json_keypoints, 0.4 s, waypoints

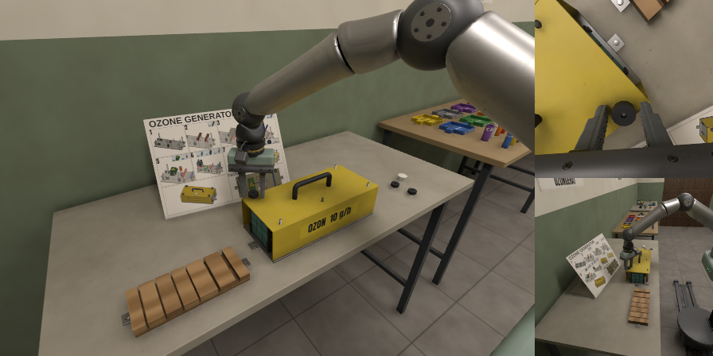R 662 196 118, 0 0 -100, 60 80 0, 38. Base. Camera 129 468 511, 74 -44 -51, -52 -85 -1
{"arm": {"points": [661.3, 196.0, 237.9, 644.3, 172.5, 117.9, 678.9, 219.0, 117.9]}, "base": [0.0, 0.0, 0.000]}

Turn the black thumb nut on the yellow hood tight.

{"arm": {"points": [661.8, 196.4, 237.9, 669.2, 167.8, 118.0, 654.1, 223.8, 117.7]}, "base": [0.0, -0.1, 0.000]}
